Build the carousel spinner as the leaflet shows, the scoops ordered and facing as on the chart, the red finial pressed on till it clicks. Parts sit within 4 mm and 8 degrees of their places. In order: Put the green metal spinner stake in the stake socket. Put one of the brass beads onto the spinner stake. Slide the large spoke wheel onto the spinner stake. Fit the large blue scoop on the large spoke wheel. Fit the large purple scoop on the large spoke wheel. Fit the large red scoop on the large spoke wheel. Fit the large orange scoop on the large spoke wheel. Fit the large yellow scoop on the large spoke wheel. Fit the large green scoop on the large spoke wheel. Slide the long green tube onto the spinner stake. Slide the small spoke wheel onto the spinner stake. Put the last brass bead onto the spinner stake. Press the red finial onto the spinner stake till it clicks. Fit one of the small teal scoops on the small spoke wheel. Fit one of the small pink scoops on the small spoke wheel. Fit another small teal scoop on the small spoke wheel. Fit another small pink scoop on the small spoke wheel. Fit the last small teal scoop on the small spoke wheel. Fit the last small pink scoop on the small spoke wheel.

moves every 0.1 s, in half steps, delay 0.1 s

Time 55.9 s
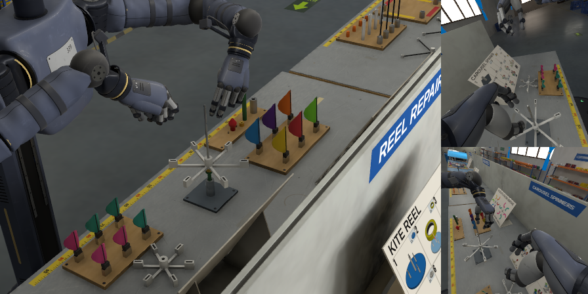C534 R454687559495591542599500511033t515523624i524570625m506570625r490540566l479539559e372670487 L487716615468595501507501600036t515479625i524427626m506428626r490460566l479461559e476688709

R500462500e500462500 L498462500e500462500
R500462500e500464500 L500462502e500462500
R500462500e500464500 L500462500e500462500
R500464500e500464500 L500464500e500464500
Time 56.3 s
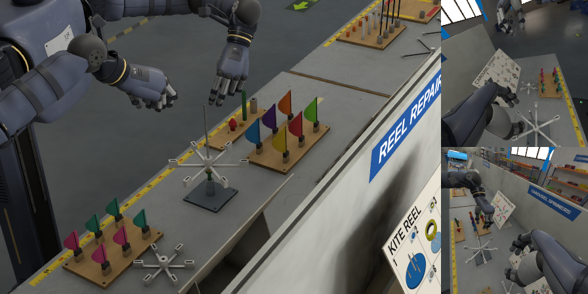C534 R454679559495591542599500511033t515523624i524570625m506570625r490540566l479539559e372662487 L487708615468595501507501600036t515479625i524427626m506428626r490460566l479461559e476681709

R500464500e500464500 L500464500e500464500
R500464500e500464500 L500464500e500464500
R498466500e498464500 L500466500e500464500
R498464500e500464500 L498464500e500464500
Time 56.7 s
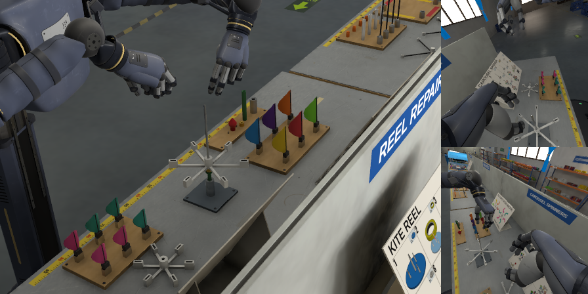C534 R454671559495591542599500511033t515523624i524570625m506570625r490540566l479539559e372654487 L487700615468595501507501600036t515479625i524427626m506428626r490460566l479461559e476673709

R500460500e500462500 L498462500e500462500
R500462500e500462500 L500462500e500464500
R500470502e498466500 L500468502e498468500
R500478502e496470500 L500478500e498470500
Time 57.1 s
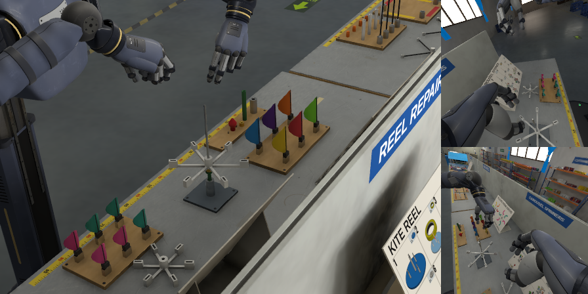C534 R454663559495591542599500511033t515523624i524570625m506570625r490540566l479539559e372646487 L487692615468595501506501600036t515479625i524427626m506428626r490460566l479461559e476665709

R500488500e496482500 L500490500e500480498
hold
hold
hold
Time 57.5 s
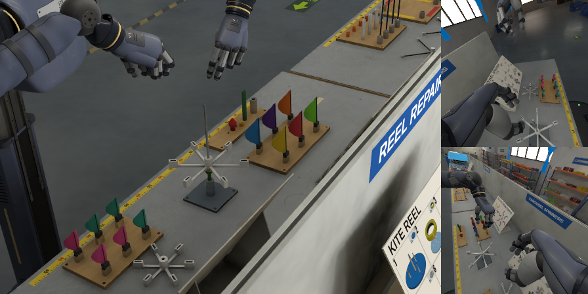C534 R454661559495591542599500511033t515523624i524570625m506570625r490540566l479539559e372642487 L487690615468595501507501600036t515479625i524427626m506428626r490460566l479461559e476661709

hold
hold
R504508502500496500500 L502506508500496500500t500494500i500506500m500506500
R514520504500492500500 L508516518502490498500
R528544510500486500500 L516536534504482494500t500495500i500506500m500506500
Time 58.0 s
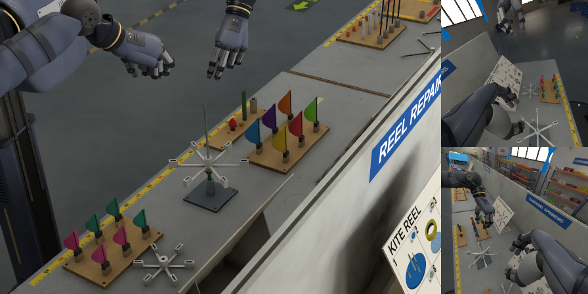C534 R454662559495591542599500513033t515523624i524570625m506570625r490540566l479539559e372642487 L487690615468595501506501600034t515478625i524429626m506429626r490460566l479461559e476661710

R542564516500482500500 L525552546504474492500t500495500i500506500m500505500
R548576517500478500500 L529562556504468492500t500495500
R550580517500476500500 L531566560506466490500t500496499i499503499m500503499
R550582517500476500500 L531568560506466490500t500498500m500501500
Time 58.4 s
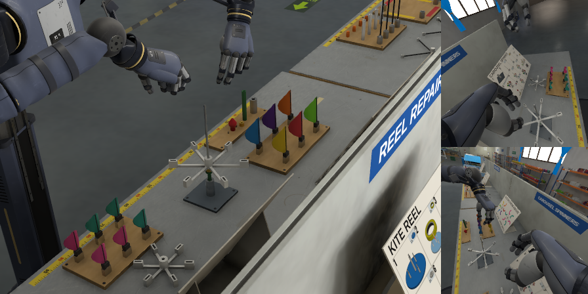C534 R462674561489591541597500526033t515523624i524570625m506570625r490540566l479539559e381647488 L492701624473596498487498599019t515471625i524437626m506437626r490460566l479461559e470663720

R550580515500476500500e558528517 L529568560506466490500
R550580515500476500500 L529568560506466488500
R550580517500476498500 L531568560506464488500
R552584517500474498500 L531570560506464490500
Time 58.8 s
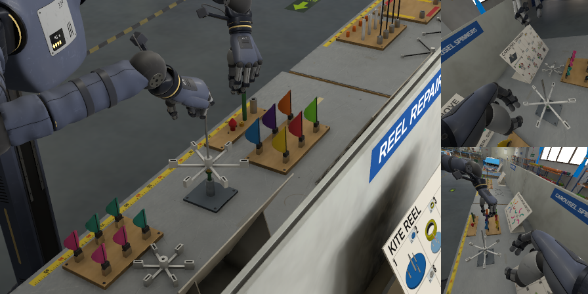C534 R473692564481591538590501543033t515523624i524570625m506570625r490540566l479539559e394654492 L499716637481598497462496592016t515469625i523438625m506437626r490460566l479461559e461664730

R554588517500474498500 L529570560506464490500
R554586517500474500500 L529572558506466490500e474498524
R552582517500476500500 L529572556506466488500e480502516
R550580517500476498500 L529570554506466488500e482514510
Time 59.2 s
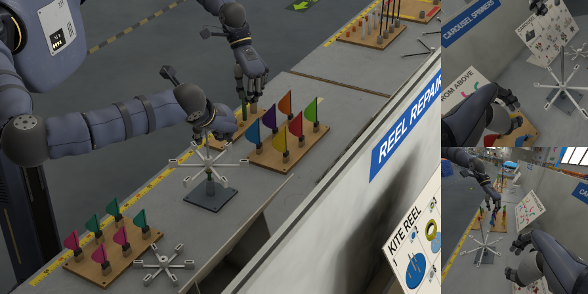C534 R484710568474590534580500560033t515523624i524570625m506570625r490540566l479539559e408664500 L506731650489599497439496579016t515469625i523438625m506437626r490460566l479461559e455665736

R548580517500476498500 L525570550504466490500
R548576517498478498500 L522566544504470492500
R546572515498480498500 L516560534504476492500
R534552510500484498500 L510544520504484494500
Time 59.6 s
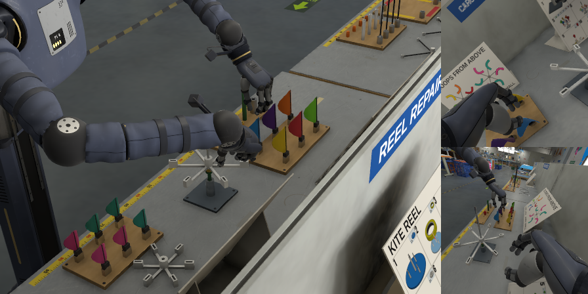C534 R495728572469590529568500573033t515523624i524570625m506570625r490540566l479539559e421674514 L512746661497600498421499562016t515469625i523438625m506437626r490460566l479461559e452669738

R518530504500490500500 L504526508502492498500
R506512500 L500510502
hold
hold
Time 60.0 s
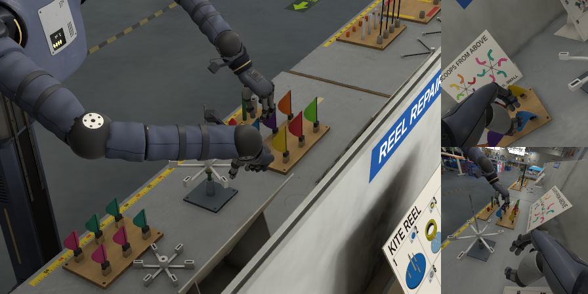C534 R500736573466590527561500579033t515523624i524570625m506570625r490540566l479539559e428677524 L514753663499600499417500555016t515469625i523438625m506437626r490460566l479461559e451672737

L500500500
L502502500
L502510500
L500522500
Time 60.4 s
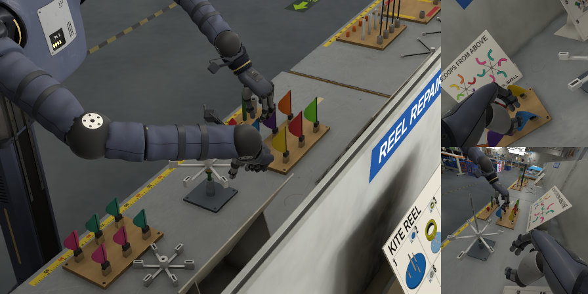C534 R500736573466590526562500579033t515523624i524570625m506570625r490540566l479539559e428677524 L514753663499600500417500556016t515469625i523438625m506437626r490460566l479461559e451673737

L500536500
L500544500500498500500
L502534500
L500520500
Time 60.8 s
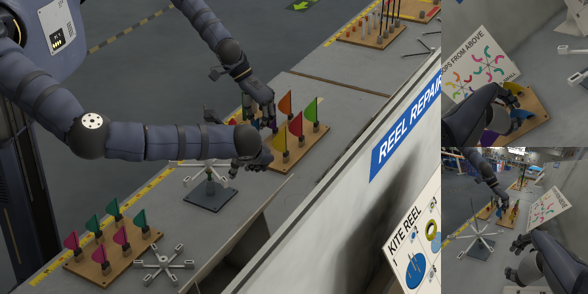C534 R500735573466590526562500579033t515523624i524570625m506570625r490540566l479539559e428677524 L514760663499600500417500555016t515469625i523438625m506437626r490460566l479461559e452676735

hold
hold
R500500500 L500500500
Lt500495500i501503501m500506500
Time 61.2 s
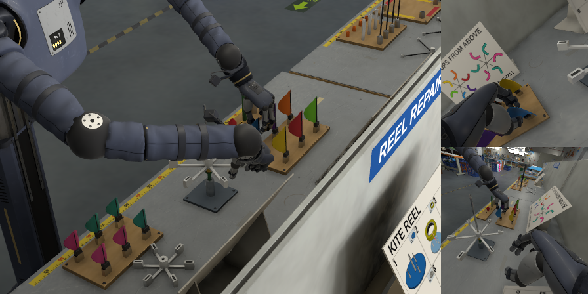C534 R500735573466590526562500579033t515523624i524570625m506570625r490540566l479539559e428677524 L514763663499600500416500555016t515469625i523438625m506437626r490460566l479461559e452678734

hold
Lt500495499i500504500m500506499
Lt500495500i500506500m500506500
Lt500496500i500506500m500505500
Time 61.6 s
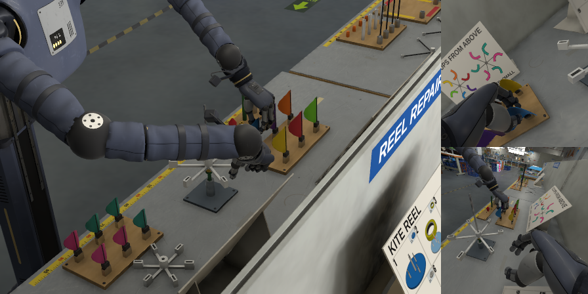C534 R500736573466590526562500579033t515523624i524570625m506570625r490540566l479539559e428677524 L514763663499600500416500555006t516463624i524441626m506444625r490460566l479461559e452678734

Lt499496500i500506500m500505500
Lt499495500i500505500
Lt500496499i499502499m500502499
Lt501492497i498503498m500504498r500500498l500499498
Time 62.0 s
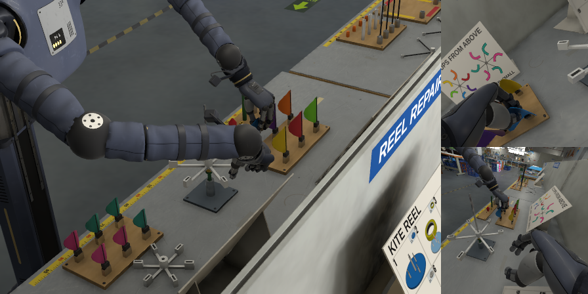C534 R500736573466590526562500579033t515523624i524570625m506570625r490540566l479539559e428677524 L514763663500600500416500555000t515460625i524447626m506448626r490460566l479461559e452678734

Lt501489495i498505497m500505496r500500497l501500497
Lt501491496i499502498m500504497l501500497
Lt501492497i500501498m500502498r500500497l501499498
Lr500500497l500500498
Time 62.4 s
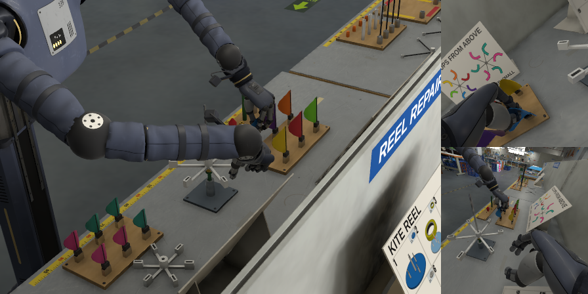C534 R500736573466590526562500579033t515523624i524570625m506570625r490540566l479539559e428677524 L515763663499600500416500555000t515460624i523449626m506449625r490460563l479461556e452678734

Lt501493498l500500498
Lr500500497l500500498
L500494498t501491497i499505498m499505498l500499498
L500484498t501490496i499506498m499506498r500499497l500499498
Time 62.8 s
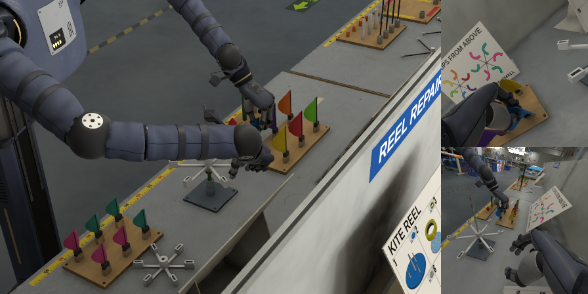C534 R500736573466590526562500579033t515523624i524570625m506570625r490540566l479539559e428677524 L514763664499600500416500555000t515459624i524447625m507448625r490460560l479460554e452678734

L498466498t501489496l500499498
L496446498m500506497
L494430492500500498500i498506498r500499499l500499499
L488422484t501488496
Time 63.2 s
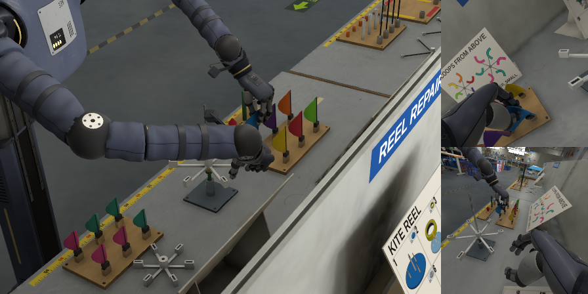C534 R500736573466590526562500579033t515523624i524570625m506570625r490540566l479539559e428677524 L514754663500600500416500555000t515459624i524447625m507448625r490459557l478459552e451674736

L478420470m499507497r499499499e500470512
L468422458498502500500t502487495i498507497r499499499e504474506
L459432446t502486494m499508496
L453446439r500499499
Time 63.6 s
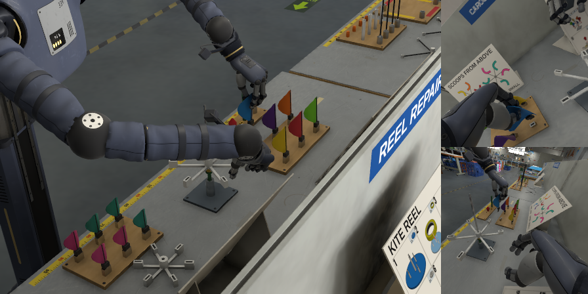C534 R500736573466590526562500579033t515523624i524570625m506570625r490540566l479539559e428677524 L509737656501600499417502555000t516459624i523447625m507449625r490458556l478458551e451668739

L449462435500500498500
L451476435
L455492440
L461510448498502500500
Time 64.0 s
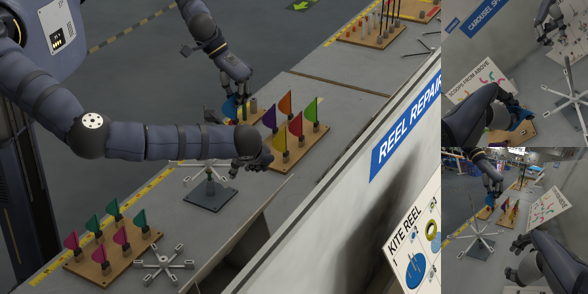C534 R500736573466590526562500579033t515523624i524570625m506570625r490540566l479539559e428677524 L498730642502600499417503555000t516459624i523447625m507449625r490457556l478458551e454671735

L472520462
L484520480
L494514494
hold
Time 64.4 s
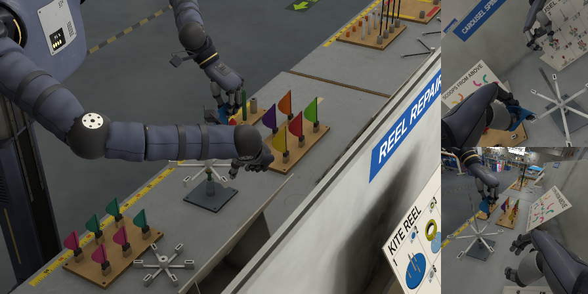C534 R500736573466590526562500579033t515523624i524570625m506570625r490540566l479539559e428677524 L493733636502600498417503556000t516459624i523447625m507449625r490457556l478458551e456677730

L500502500
hold
hold
L498502500502500496500
L498506500504502494500
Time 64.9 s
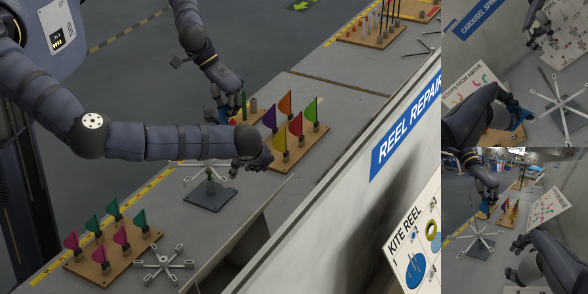C534 R500736573466590526562500579033t515523624i524570625m506570625r490540566l479539559e428677524 L493734636503600498417503556000t516459624i523447625m507449625r490457556l478458551e456677730

L496508500504504492500e502500498
L498506500504504492500
L498504500
hold
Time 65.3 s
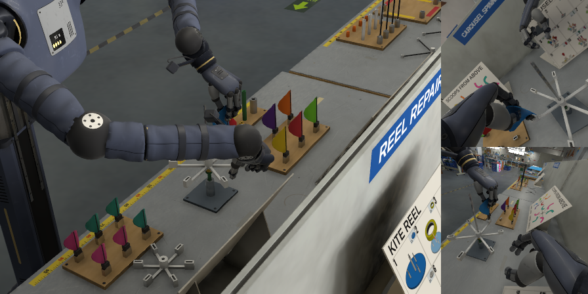C534 R500736573466590526562500579033t515523624i524570625m506570625r490540566l479539559e428677524 L493735636508600501419506558000t516459624i523447625m507449625r490457556l478458551e457678729

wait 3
L500500500
L500502500
L500504500
L500508500
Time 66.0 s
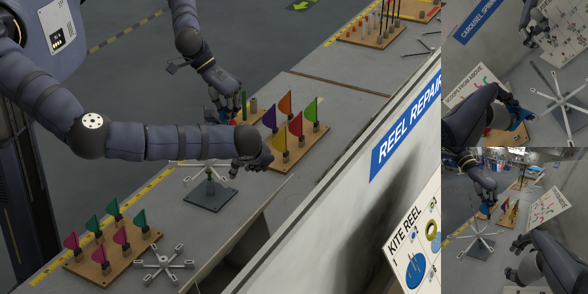C534 R500736573466590526562500579033t515523624i524570625m506570625r490540566l479539559e428677524 L492736636508600501419506558000t516459624i523447625m507449625r490457556l478458551e456678729

L500512500
L500516500t501486495i499506498m498508495
L500520500
L500518500
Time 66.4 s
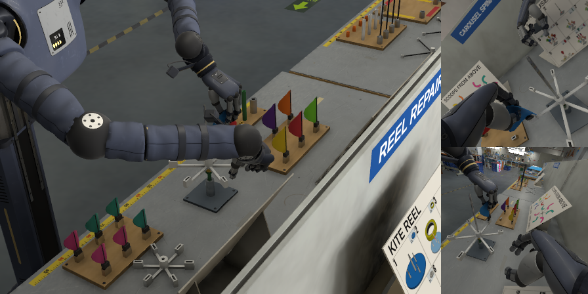C534 R500736573466590526562500579033t515523624i524570625m506570625r490540566l479539559e428677524 L492739636508600501419506558000t516459624i523447625m506449625r490457556l478458551e456679729

L500514500m500507496
hold
hold
hold
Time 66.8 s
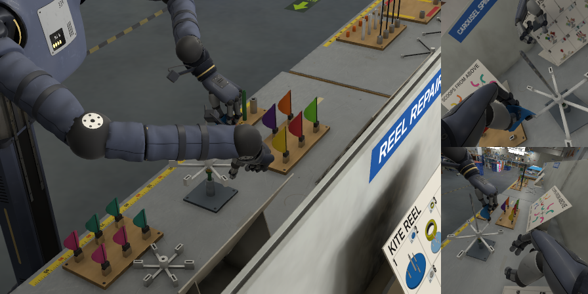C534 R500736573466590526562500579033t515523624i524570625m506570625r490540566l479539559e428677524 L492741636508600501419506558000t515458624i524447625m506449625r490457556l478458551e456680729

L504500498500506498500
L510500494500514498500
L514500488500524500500
L518500484500532502500
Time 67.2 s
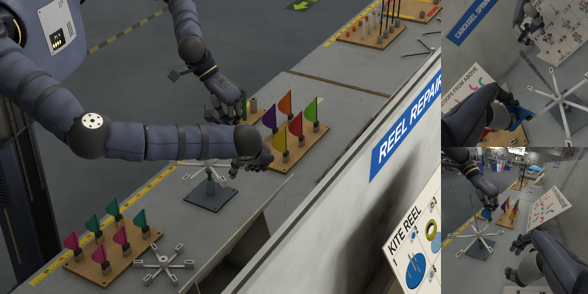C534 R500736573466590526562500579033t515523624i524570625m506570625r490540566l479539559e428677524 L494741635509600500423507564000t515458624i524447625m506449625r490457556l478458551e456680729

L520498482500534500500
L520498480500534500500
L518500478500534500500
L516500478500534500500
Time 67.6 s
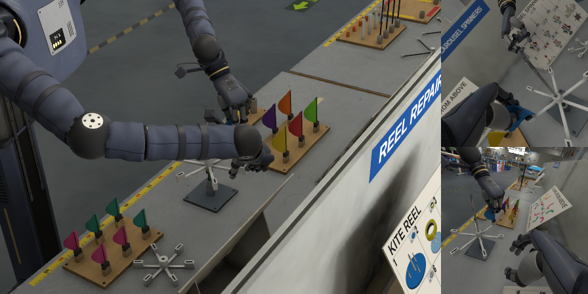C534 R500736573466590526562500579033t515523624i524570625m506570625r490540566l479539559e428677524 L498741630508600498442506581000t515458624i524447625m506449625r490457556l478458551e459676727

L516498476500536500500
L516498474500538500500
L514498474500538500500e530476474
L510500472498536500500e528480472
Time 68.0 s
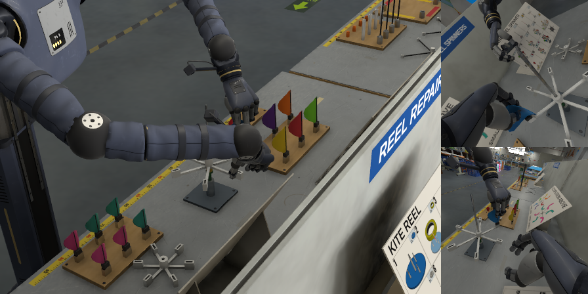C534 R500736573466590526562500579033t515523624i524570625m506570625r490540566l479539559e428677524 L501741625507600497466506594000t515458624i524447625m506449625r490457556l478458551e465673723

L508500474498534500500
L506500474500534500500
L504498472500534500500
L502498472500534500500
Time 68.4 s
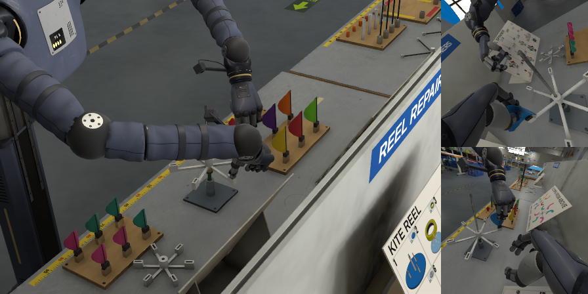C534 R500736573466590526562500579033t515523624i524570625m506570625r490540566l479539559e428677524 L503741619506600494491506599000t515458624i524447625m506449625r490457556l478458551e470670716

L502498478500528500500
L500500486500520500500
L500500494
hold
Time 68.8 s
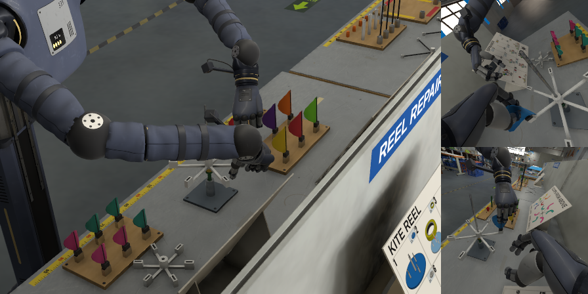C534 R500736573466590526562500579033t515523624i524570625m506570625r490540566l479539559e428677524 L503741615505600493509506599000t515458624i524447625m506449625r490457556l478458551e472672710

L500498500
hold
hold
hold
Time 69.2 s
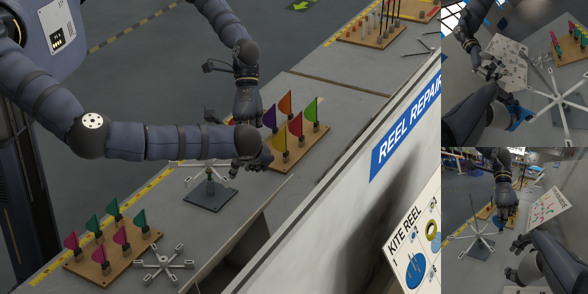C534 R500736573466590526562500579033t515523624i524570625m506570625r490540566l479539559e428677524 L503741615505600493509506599000t515458624i524447625m506449625r490457556l478458551e472672710

hold
hold
Lt500493498i499504499m500504499
Lt499500500i500501500m500501500
Lt500501500i500498500m500499500
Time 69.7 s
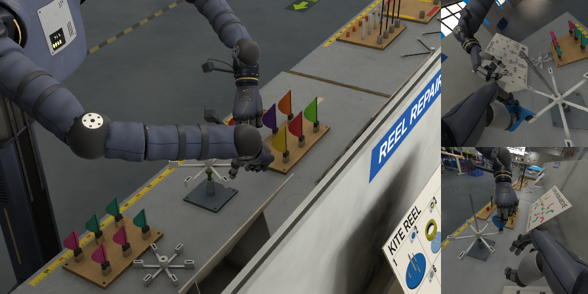C534 R500736573466590526562500579033t515523624i524570625m506570625r490540566l479539559e428677524 L503741615505600493509506599000t515459624i524447626m506449625r490457556l478458551e472672710

Lt500502500i500497500m500497500
Lt500503499i500495500m500496499
Lt500509500i500492500m500491500r500501502l500501501
Li500492500m500491500r500503503l500500503
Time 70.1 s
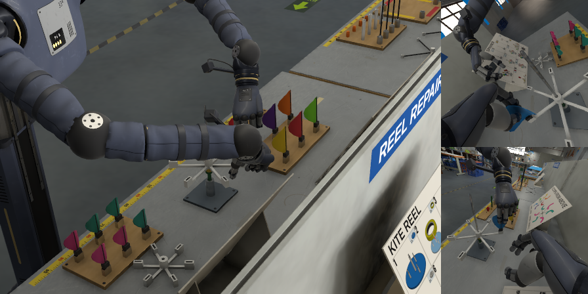C534 R500736573466590526562500579033t515523624i524570625m506570625r490540566l479539559e428677524 L503741615505600493509506599001t515461624i524444626m506446625r490457556l478458551e472672710

Lr500502506l500501503
Lt500503500r500501504l501503504
Ll501502505
L498496500r500500502
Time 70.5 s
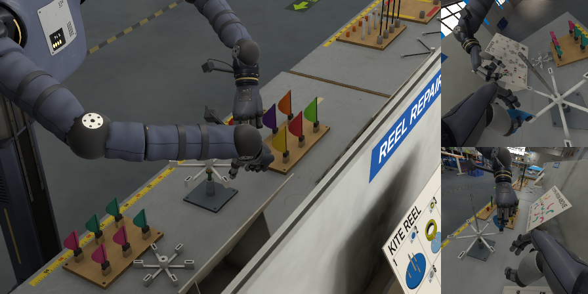C534 R500736573466590526562500579033t515523624i524570625m506570625r490540566l479539559e428677524 L503741615505600493509506599018t515469624i524436626m506437625r490460561l478460555e472672710

L498488500r500500502
L498476502t500498500i500503500m500501500r500500504l500500502
L498464504t500493499i499505499m500503499r500500501l501500500
L500452510500498500500t500499500i500502499m500501500r500500502l500500501e502468516
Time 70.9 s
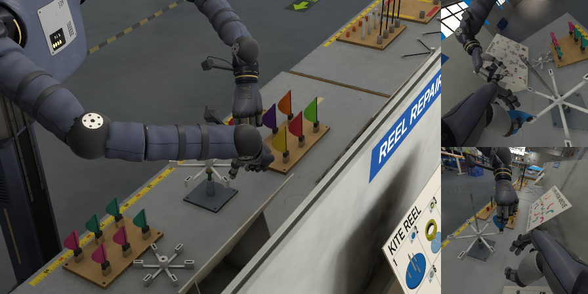C534 R500736573466590526562500579033t515523624i524570625m506570625r490540566l479539559e428677524 L503738615505600493509506599018t515470624i524437626m506437625r490460564l479461559e473671711

L502444518500492500500i500499500
L508450534500484502500
L517466556500474502500
L525486572500468502500
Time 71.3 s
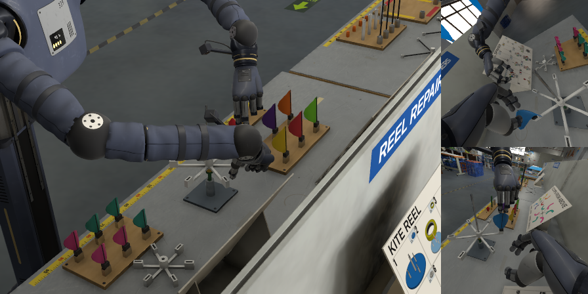C534 R500736573466590526562500579033t515523624i524570625m506570625r490540566l479539559e428677524 L504728619505600494503506600015t515468624i523438625m506438625r490460566l478461560e472664716

L527504580502466504500
L527516580502468504500
L527520576500468502500
L527524576502468502500
